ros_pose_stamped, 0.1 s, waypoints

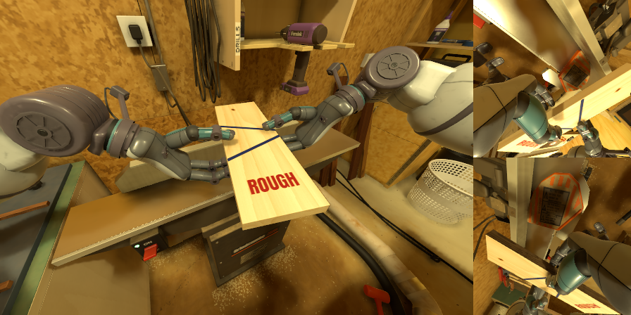R 588 -78 1060, -21 98 0, 0 0 -100, 13, tips 21 41 153, 28 74 154, 6 74 154. L 526 21 1054, 18 -98 6, -3 5 100, 50, tips 22 -23 153, 30 -93 155, 5 -93 154. Base. Head 0 40. Camera 258 0 1259, 77 0 -64, 0 -100 0
right_pose: {position: {x: 0.5877, y: -0.0778, z: 1.0600}, orientation: {x: -0.704, y: -0.075, z: 0.073, w: 0.703}}
right_gripper: {position: 0.0128}
right_thumb: {thumb_x: 0.0209, thumb_y: 0.0409, thumb_z: 0.1525}
right_index: {index_x: 0.0285, index_y: 0.0738, index_z: 0.1542}
right_middle: {middle_x: 0.0058, middle_y: 0.0744, middle_z: 0.1542}
left_pose: {position: {x: 0.5260, y: 0.0206, z: 1.0544}, orientation: {x: 0.685, y: 0.057, z: 0.073, w: 0.723}}
left_gripper: {position: 0.0499}
left_thumb: {thumb_x: 0.0216, thumb_y: -0.0229, thumb_z: 0.1531}
left_index: {index_x: 0.0297, index_y: -0.0932, index_z: 0.1545}
left_middle: {middle_x: 0.0055, middle_y: -0.0933, middle_z: 0.1543}
base: {forward: 0.0000, left: 0.0000, turn_left: 0.000}
head: {pan: -0.001, tilt: 0.699}

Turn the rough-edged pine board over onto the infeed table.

right_pose: {position: {x: 0.5870, y: -0.0780, z: 1.0610}, orientation: {x: -0.705, y: -0.076, z: 0.073, w: 0.701}}
right_gripper: {position: 0.0000}
right_thumb: {thumb_x: 0.0257, thumb_y: 0.0724, thumb_z: 0.1402}
right_index: {index_x: 0.0288, index_y: 0.0519, index_z: 0.1453}
right_middle: {middle_x: 0.0065, middle_y: 0.0625, middle_z: 0.1491}
left_pose: {position: {x: 0.5275, y: 0.0173, z: 1.0544}, orientation: {x: 0.686, y: 0.057, z: 0.073, w: 0.722}}
left_gripper: {position: 0.0496}
left_thumb: {thumb_x: 0.0216, thumb_y: -0.0231, thumb_z: 0.1531}
left_index: {index_x: 0.0290, index_y: -0.0930, index_z: 0.1546}
left_middle: {middle_x: 0.0052, middle_y: -0.0934, middle_z: 0.1545}
base: {forward: 0.0000, left: 0.0001, turn_left: 0.000}
head: {pan: -0.002, tilt: 0.699}
